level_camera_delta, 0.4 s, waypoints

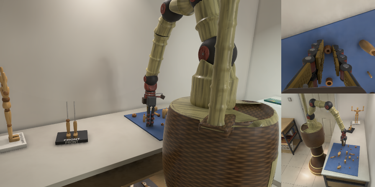R 66 487 1234, 0 100 0, -27 0 96, 18. Base. Camera 1341, 1 24 97, 100 -3 0

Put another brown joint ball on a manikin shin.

R385422450500500500482 B500500500
